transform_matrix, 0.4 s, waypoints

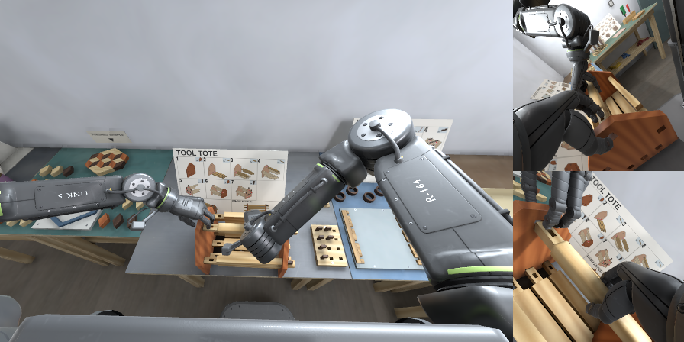R 352 26 171, -2 0 -100, 98 17 -2, 11, tips 14 23 104, 20 49 105, 5 45 103, -9 38 48, -18 32 45. L 353 175 209, -3 -10 -99, 1 99 -10, 34, tips 12 -16 105, 20 -63 106, 5 -62 105, -8 -33 55, -18 -32 49. Base. Camera 130 5 739, 63 1 -78, 2 -100 0
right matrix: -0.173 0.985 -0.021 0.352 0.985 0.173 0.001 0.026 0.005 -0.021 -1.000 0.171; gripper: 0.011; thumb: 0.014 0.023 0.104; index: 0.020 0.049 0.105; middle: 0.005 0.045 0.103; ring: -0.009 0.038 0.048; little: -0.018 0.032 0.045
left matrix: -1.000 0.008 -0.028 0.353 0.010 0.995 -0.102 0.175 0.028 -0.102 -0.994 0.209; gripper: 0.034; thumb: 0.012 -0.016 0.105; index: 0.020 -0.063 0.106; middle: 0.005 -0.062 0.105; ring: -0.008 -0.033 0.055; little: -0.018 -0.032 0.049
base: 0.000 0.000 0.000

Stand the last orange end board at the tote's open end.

right matrix: -0.167 0.986 -0.015 0.351 0.986 0.167 0.018 0.025 0.020 -0.012 -1.000 0.169; gripper: 0.001; thumb: 0.015 0.055 0.091; index: 0.017 0.036 0.099; middle: 0.005 0.037 0.098; ring: -0.009 0.037 0.048
left matrix: -1.000 0.007 -0.028 0.352 0.010 0.995 -0.101 0.174 0.027 -0.102 -0.994 0.227; thumb: 0.012 -0.015 0.104; ring: -0.008 -0.034 0.055; little: -0.018 -0.032 0.050
